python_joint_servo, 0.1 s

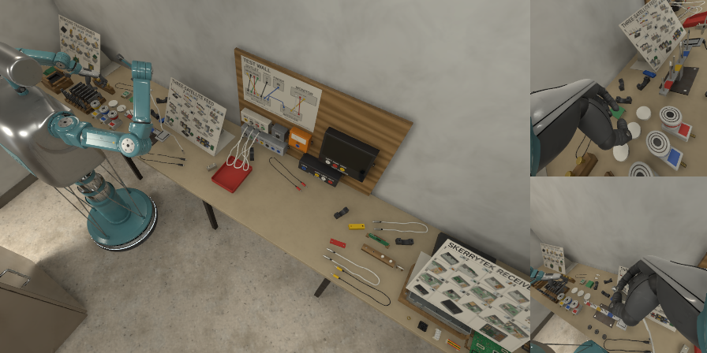R joints 94 76 -43 99 122 -91 48, 382 -308 540, -24 68 -69, 97 14 -19, 0, tips 17 36 105, 19 56 108, 6 45 62. L joints 83 71 -93 124 72 -41 35, 415 206 198, -13 -23 -97, -88 47 1, 10, tips 18 -29 106, 17 -66 108, 7 -43 74. Torso joints 365. Base. Camera -188 -1362 1418, 45 30 -84, 56 -83 1
right.servo_j([1.633, 1.329, -0.748, 1.735, 2.125, -1.596, 0.840])
right.gripper.move(0.000)
right.move_thumb(0.017, 0.036, 0.105)
right.move_index(0.019, 0.056, 0.108)
right.move_middle(0.006, 0.045, 0.062)
left.servo_j([1.440, 1.243, -1.625, 2.168, 1.252, -0.719, 0.605])
left.gripper.move(0.010)
left.move_thumb(0.018, -0.029, 0.106)
left.move_index(0.017, -0.066, 0.108)
left.move_middle(0.007, -0.043, 0.074)
torso.move(0.365)
base.move(0.000, 0.000, 0.000)

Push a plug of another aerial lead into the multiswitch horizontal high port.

right.servo_j([1.619, 1.482, -0.714, 1.852, 2.062, -1.446, 0.999])
right.move_thumb(0.020, 0.053, 0.096)
right.move_index(0.023, 0.038, 0.095)
left.servo_j([1.440, 1.243, -1.626, 2.167, 1.253, -0.719, 0.604])
left.gripper.move(0.011)
left.move_thumb(0.018, -0.029, 0.107)
left.move_index(0.017, -0.065, 0.108)
left.move_middle(0.007, -0.043, 0.075)
